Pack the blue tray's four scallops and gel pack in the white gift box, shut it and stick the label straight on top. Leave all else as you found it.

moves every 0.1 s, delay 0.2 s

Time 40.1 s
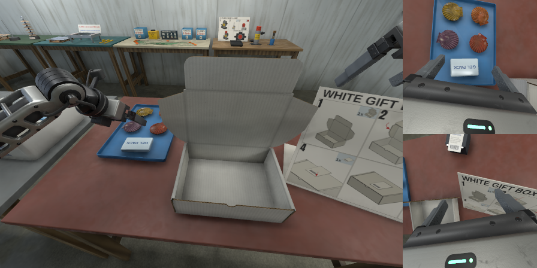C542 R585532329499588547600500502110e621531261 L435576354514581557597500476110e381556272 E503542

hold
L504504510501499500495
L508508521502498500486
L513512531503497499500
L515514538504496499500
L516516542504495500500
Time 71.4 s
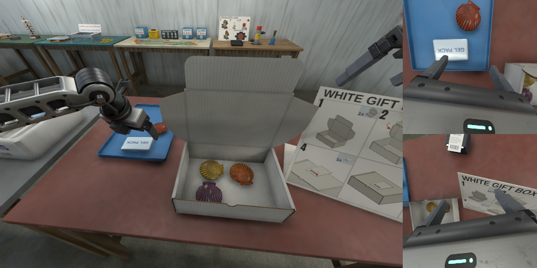C542 R585532329499588547600500502110e621531261 L447585347509593536596501474096e384535283 E503542

L507510548504495499500
L507509538503496499500
L505506526502497499500
L504502513
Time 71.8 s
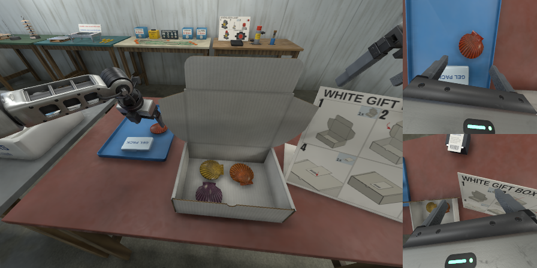C542 R585532329499588547600500502110e620531261 L447590368507591540598501481096e393538292 E503542

hold
hold
L500500500
L500502501
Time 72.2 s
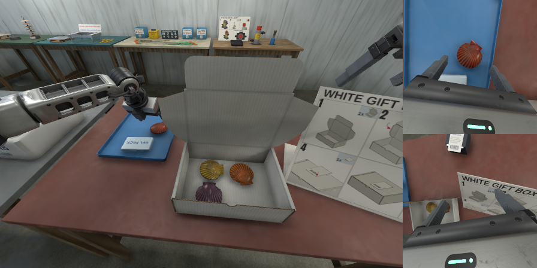C542 R585532329499588547600500502110e621531261 L449591373507591541598500482096e397540296 E503542

L501510505e504500503
L503520510
L504525514
L503528514
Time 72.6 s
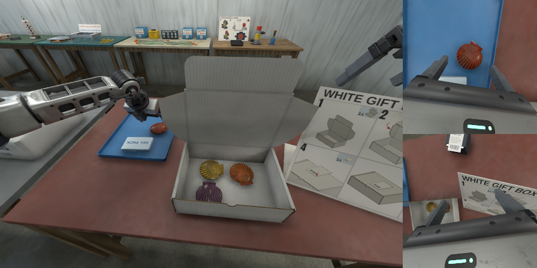C542 R585532329499588547600500502110e621531261 L449594374507591542598500482096e398540296 E503542

L503525513
L503521511
L502512507
hold
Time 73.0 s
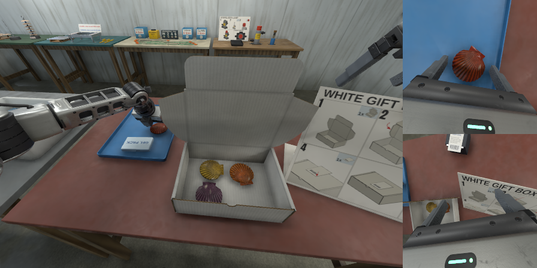C542 R585532329499588547600500502110e621531261 L450606381507591541598500482096e405545300 E503542

hold
L500500500500500500495
hold
L500500500500500500495
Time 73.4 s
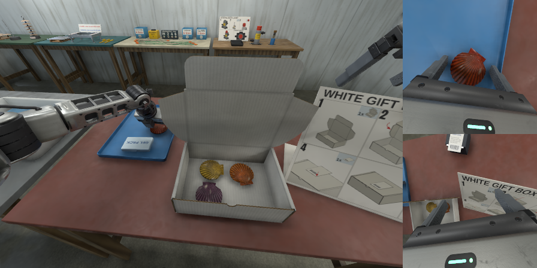C542 R585532329499588547600500502110e621531261 L451607381507591542598500482096e406546300 E503542

hold
L500500500500500500495
hold
L500500500500500500495
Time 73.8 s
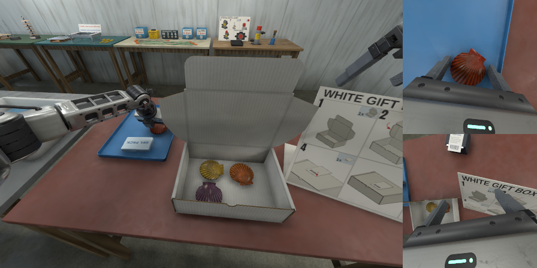C542 R585532329499588547600500502110e621531261 L450607381507591541598500482082e406546300 E503542

hold
L500500500500500500495
hold
hold
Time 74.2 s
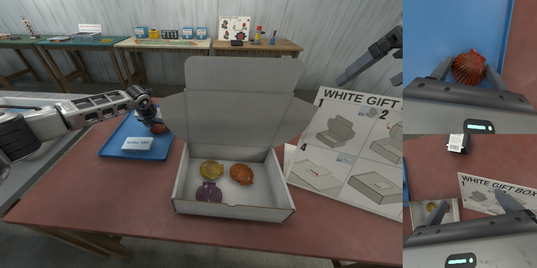C542 R585532329499588547600500502110e621531261 L450607381507591541598500482077e406546300 E503542

L500500500500500500495
L500500500500500500495
L500500500500500500505
L500500500500500500505
L500498499
L500488498500500500505
L499477495
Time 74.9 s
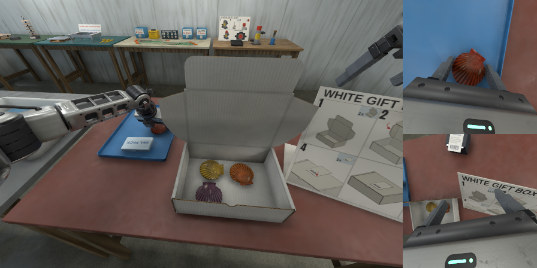C542 R585532329499588547600500502110e621531261 L450607381507591541598500482073e406546300 E503542

L498471489500501499500
L497471482500501499505
L496476469499501499500
L494482456498501498500
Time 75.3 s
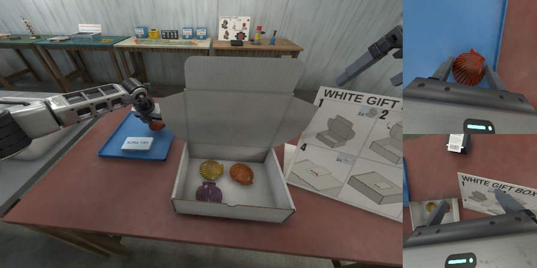C542 R585532329499588547600500502110e620531261 L450599379508591542598500482072e402542299 E503542

L493485450497501498500
L495486448496502498500
L500487448
L505488449497501499500e482492480
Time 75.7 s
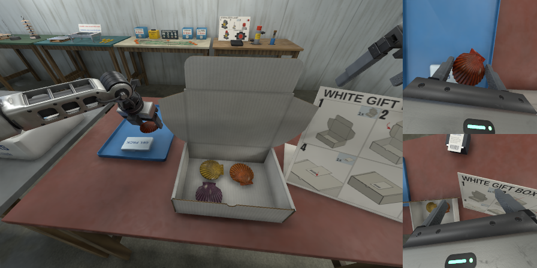C542 R585532329499588547600500502110e621531261 L448589360511591540598497480072e388538287 E503542

L514488451497501499500e491492489
L522488453497501500500e498493498
L530490457497500501500
L535491462497500502500
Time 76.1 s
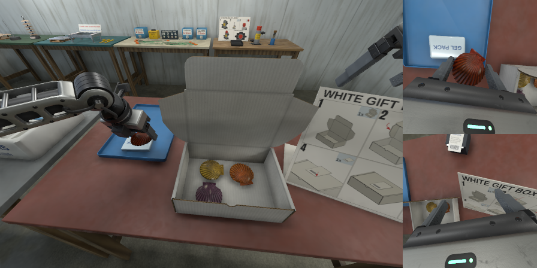C542 R585532329499588547600500502110e621531261 L450584341513592537598495479072e383536282 E503542

L540492467498500503500
L543493470498499503500
L546494473497499502500
L547495476496500502500
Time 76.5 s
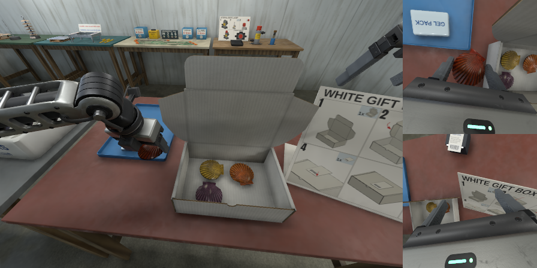C542 R585532329499588547600500502110e621531261 L464580324510594534598497479072e389534289 E503542

L548496478496501502500e553494531
L549497480495501502500e555493526
L550498483494501502500
L551499485494501501500
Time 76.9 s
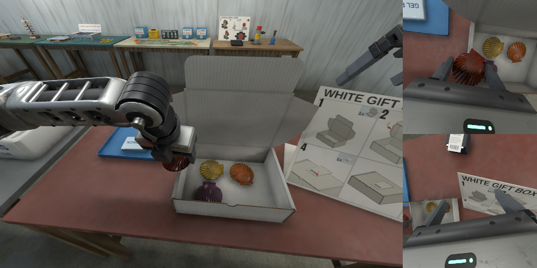C542 R585532329499588547600500502110e620531261 L484577313506595529598500479072e409532304 E503542

L551501486494502501500
L551501488493502501500
L551503489493502501500
L550507490493501501500
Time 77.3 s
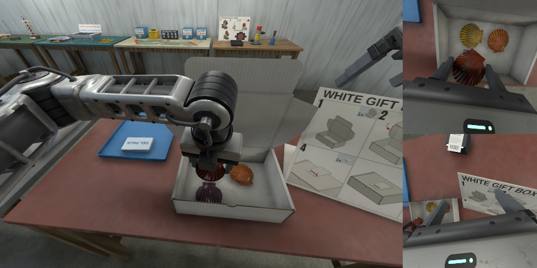C542 R585532329499588547600500502110e621531261 L506578307504598521597501478072e434532311 E503542

L542517492495501501500
L531528495496501500500
L517537498
L506540501
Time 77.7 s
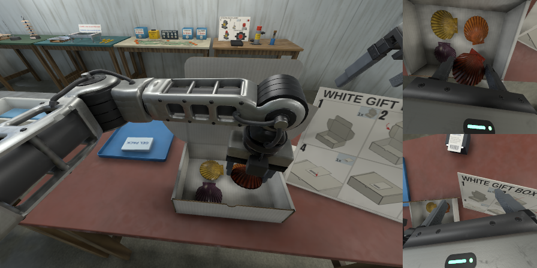C542 R585532329499588547600500502110e620531261 L526582302501599511597501476072e455534310 E503542

L501536502
L500530503
L500524502
L500519502
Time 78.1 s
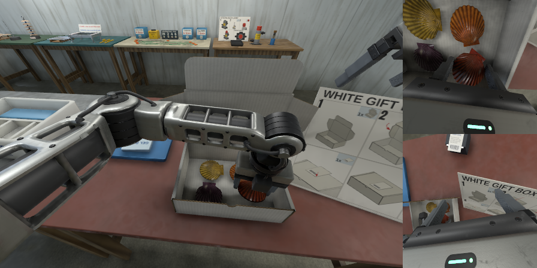C542 R585532329499588547600500502110e621531261 L531597302502600509597500475072e459542308 E503542

L500511501
L500504500500500500516
L500500500
hold
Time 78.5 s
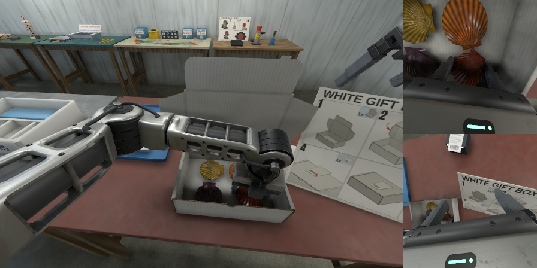C542 R585532329499588547600500502110e621531261 L531606303502600509597500475072e459546308 E503542

hold
hold
hold
hold
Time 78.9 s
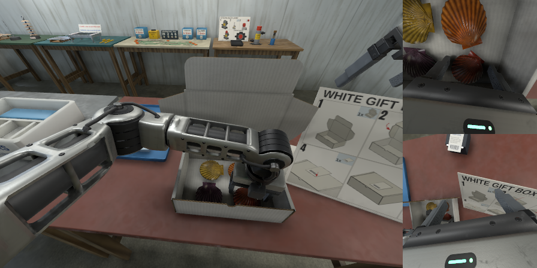C542 R585532329499588547600500502110e621531261 L531606303502600509597500475088e459546308 E503542

L500488500
L500475499
L499464499500501500500
L496460499
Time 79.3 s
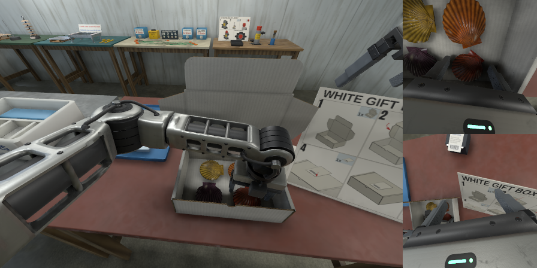C542 R585532329499588547600500502110e621531261 L531602303502600509597500475088e458545308 E503542

L486461502501504499500
L475467505502508498500
L463478509504512498500
L454490510505515498500
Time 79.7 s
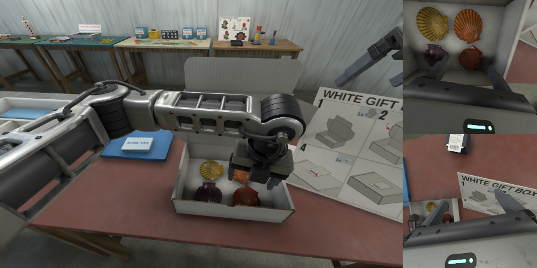C542 R585532329499588547600500502110e620531261 L527586303504599510596499471088e456537310 E503542

L450496512505516497500
L450499512504516497500
L450500513505516497500
L451500514506517496500
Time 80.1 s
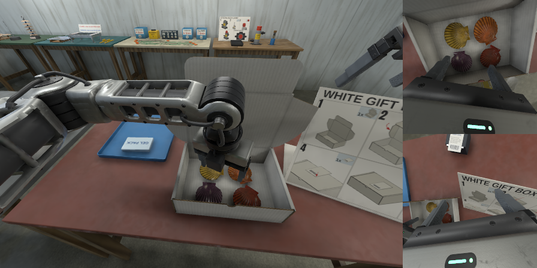C542 R585532329499588547600500502110e621531261 L508581308511598515587498451088e434534311 E503542

L451500515506517496500
L452501515506516496500
L453501516507516496500
L454501518508516496500
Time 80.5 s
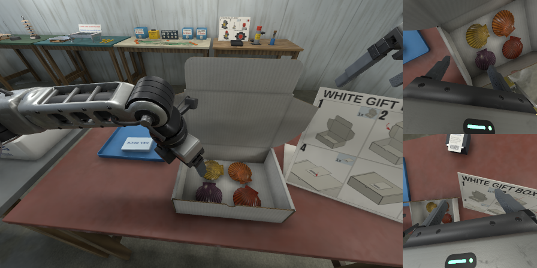C542 R585532329499588547600500502110e621531261 L487581314521596520572498431088e407536302 E503542

L455503519507516496500
L455504521506516496500
L456504525505517497500
L457506528504518498500
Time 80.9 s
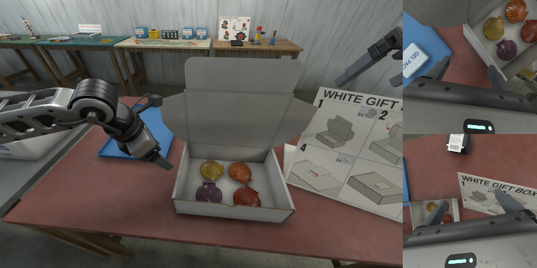C542 R585532329499588547600500502110e621531261 L467582321532592523554502416088e384537284 E503542

L459507531502517499500
L461508532500517499500
L464510534499517501500
L466511536499517502500
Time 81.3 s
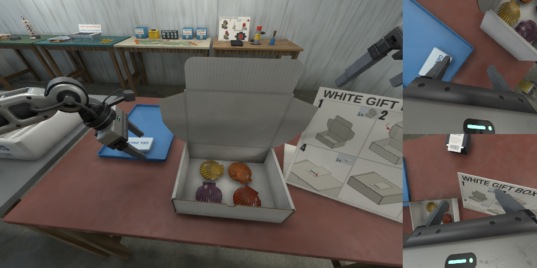C542 R585532329499588547600500502110e621531261 L449585334541590518532504405088e376537272 E503542

L467510536498516502500
L469510534498515502500
L476508526499511502500
L484505517499507502500
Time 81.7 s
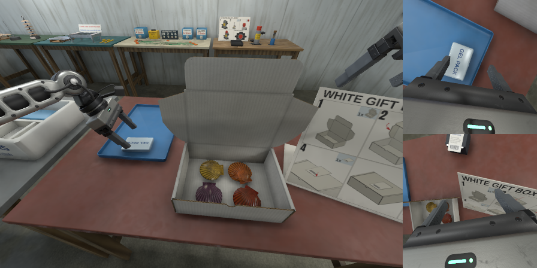C542 R585532329499588547600500502110e621531261 L434589348542591504508501400088e381539279 E503542

L492502509500504501500
hold
hold
hold
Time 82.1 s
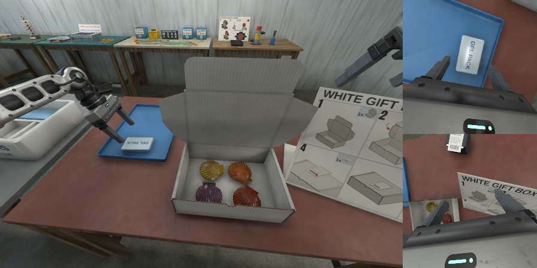C542 R585532329499588547600500502110e621531261 L429591355541591499498500400088e386540286 E503542

L503511502500501501500
L507522503500502501500
L510528503e507506507
L511527502e506507505
L511524500
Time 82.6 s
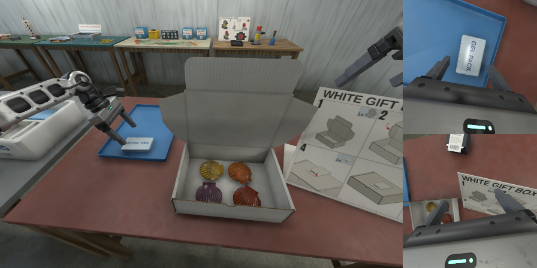C542 R585532329499588547600500502110e621531261 L430596355540591499497500400088e388542287 E503542

L509520499
L505512500
hold
hold
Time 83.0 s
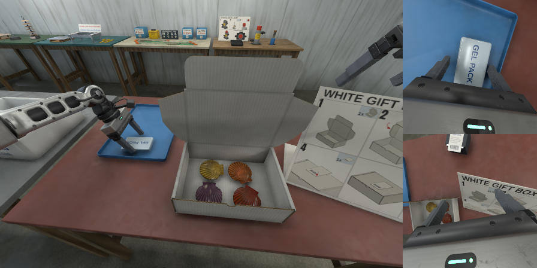C542 R585532329499588547600500502110e621531261 L434606356540592499496500400088e390545288 E503542

L500500500500500500495
hold
hold
L500500500500500500495
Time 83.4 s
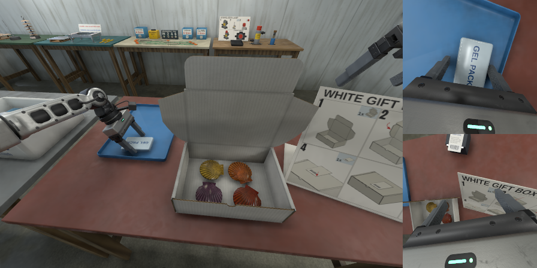C542 R585532329499588547600500502110e621531261 L435607356540592499496500400086e390545289 E503542

hold
L500499500500500500495
hold
L500500500500500500495
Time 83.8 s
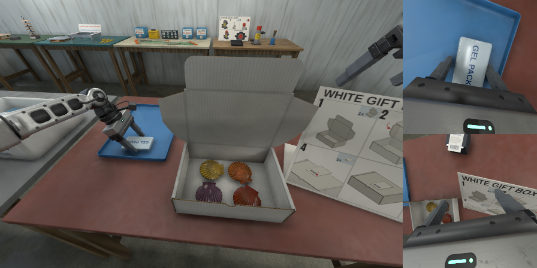C542 R585532329499588547600500502110e621531261 L435607356540592499497500400078e390546289 E503542

hold
L500500500500500500495
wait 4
L498489500
L497478499
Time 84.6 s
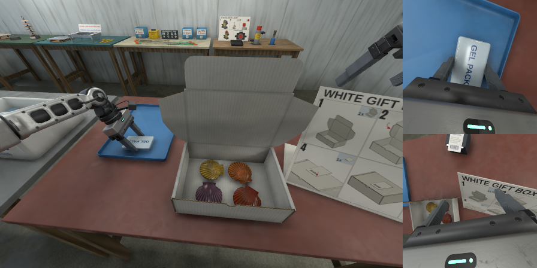C542 R585532329499588547600500502110e621531261 L435607356540592498496500400070e390545289 E503542

L499470495
L504469488500501499500
L513473476
L521479465
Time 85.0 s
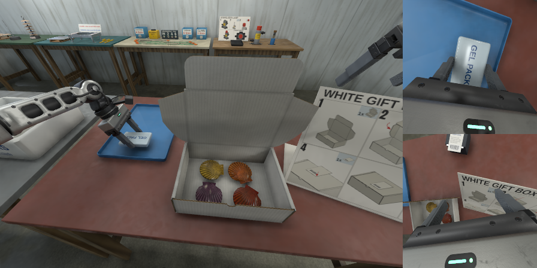C542 R585532329499588547600500502110e621531261 L434597354540592499496500400070e387541286 E503542

L527483460
L530484460
L533485462501500499500
L536486464
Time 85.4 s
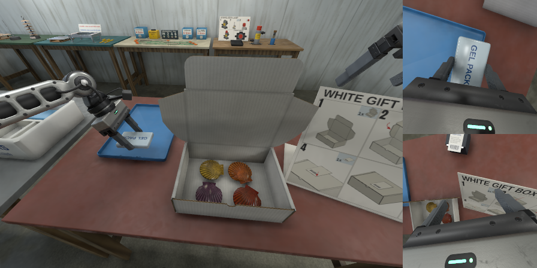C542 R585532329499588547600500502110e621531261 L442589342541591499496501400070e382539281 E503542

L539487468502500499500
L541487471502500499500e505495508
L543488475502500499500e509495514
L546489478
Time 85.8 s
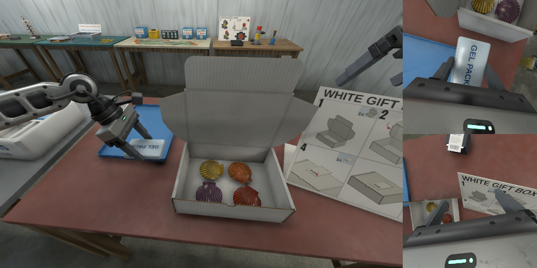C542 R585532329499588547600500502110e621531261 L457584326541591501496503400070e380538278 E503542

L548490482
L549491487
L550493492499501500500
L551495495499502500500
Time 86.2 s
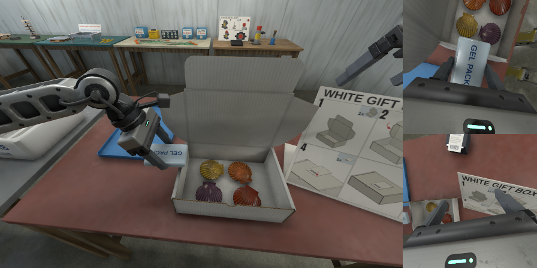C542 R585532329499588547600500502110e620531261 L476579317542591503496505400070e387536287 E503542

L552499498498502500500
L550503499497502501500e546497526
L543513500e542502519
L535523500499501500500
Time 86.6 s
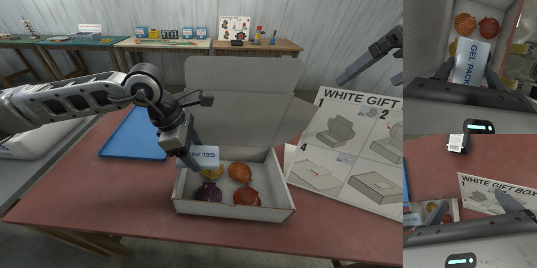C542 R585532329499588547600500502110e620531261 L498577314541591500494503400070e405536301 E503542

L523534499
L513538499
L508534499
L508527499
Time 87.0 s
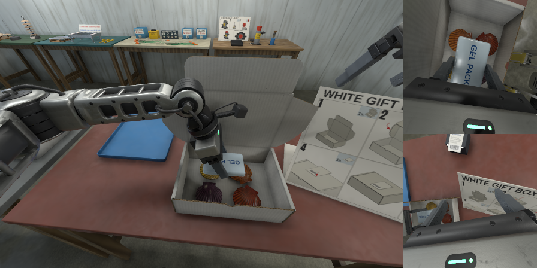C542 R585532329499588547600500502110e620531261 L514586314540592497492500400070e420540307 E503542

L507522500
L506518500
L504510500
L501503499500500500514
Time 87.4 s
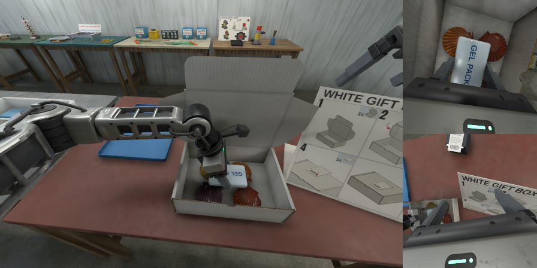C542 R585532329499588547600500502110e621531261 L517599314540591497492500400070e423547307 E503542

hold
hold
hold
hold
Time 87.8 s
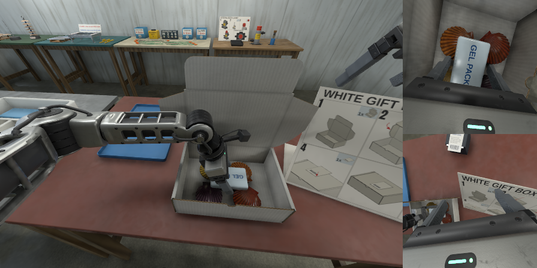C542 R585532329499588547600500502110e621531261 L518602313540591497492500400084e424548307 E503542

hold
L499492501
L497482501
L495472500
L494466500
L494464500
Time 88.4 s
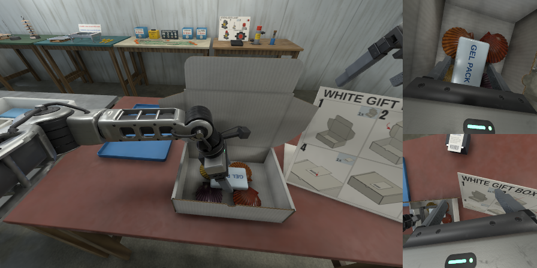C542 R585532329499588547600500502110e621531261 L518598314540591497492500400084e424547307 E503542

L494466500
L495473501
L497481500
L499491500
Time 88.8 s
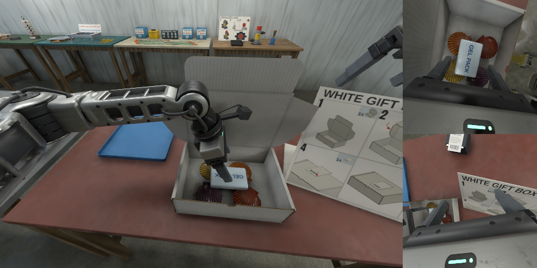C542 R585532329499588547600500502110e621531261 L515583314540591497492500400084e421539308 E503542

hold
hold
hold
B495500500
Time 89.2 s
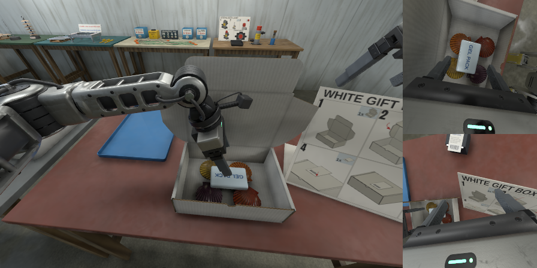C542 R585532329499588547600500502110e621531261 L514578314540591497492500400084e421537308 E503542

B484500500
B469500500
B455500500
L500499498 B446500500
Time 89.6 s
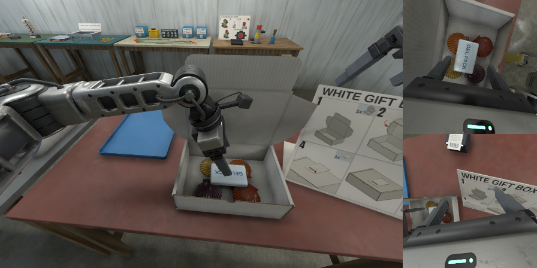C542 R585532329499588547600500502110e620531260 L514579314540591497492500400084e421537307 E503542

B445500500
B450500501
B461500501
B475500500
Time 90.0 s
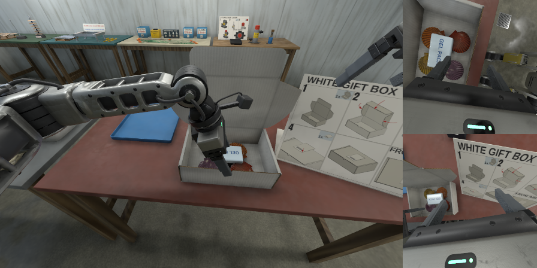C542 R585532329499588547600500502110e621531261 L514578314540591497492500400084e421537308 E503542

hold
hold
hold
hold
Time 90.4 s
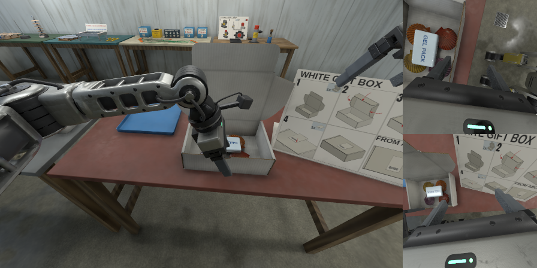C542 R585532329499588547600500502110e621531261 L514578314540591497492501400084e421537308 E503542

hold
hold
R498502505500496500490e500498501 L491497506500499499495
R496503510499491500474e499496501 L481493512500498499487e490499496
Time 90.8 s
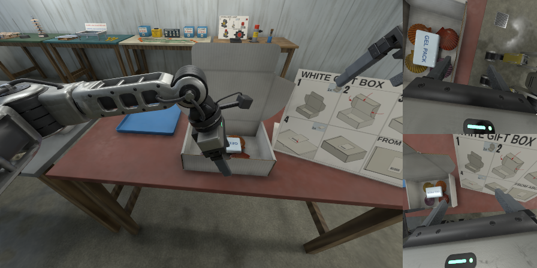C542 R585532329499588547600500502110e621531261 L514578314540591497492500400084e421537308 E503542

R493504515499486499500e497497506 L470488520500497498500e472497490
R492505518499483499483 L463486525500496497491
R492506519499482499500 L459484527500495497500
R492506519499482499493 L459486526500495498500
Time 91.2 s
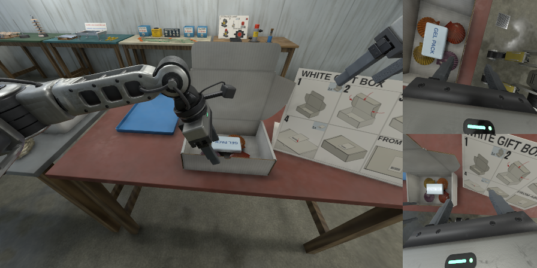C542 R583533334492589545598500517070e620530262 L505574320543590499496501400062e414536306 E503542

R492506519499482499500 L459485527500494498500
R492506519499482499500 L459484527500494499500
R492507519499483500500 L459484528499493499500
R492507519500483500500 L461484529499493499500
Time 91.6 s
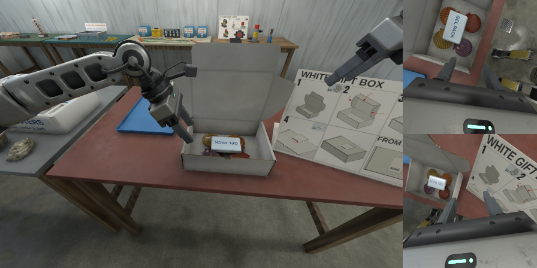C542 R580536342482590540590499543060e617531268 L487568332546589502504500400062e401535299 E503542

R492507519500482499500 L465485533500493498500
R493507518499482499500 L470484537500494498500
R493507519499482499500 L478484542500496497500
R493507519499482499500 L486483546501497497500
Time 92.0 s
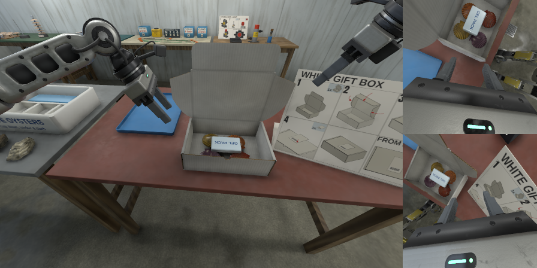C542 R577539350473590533576499565060e612531276 L471561345548588506514500401062e394533294 E503542

R494508519499482499500 L493484547501498497500
R494509519499482499500 L497485545502499497500
R494508520500482499500 L499489536502499497500
R494508519500483499500 L499493525
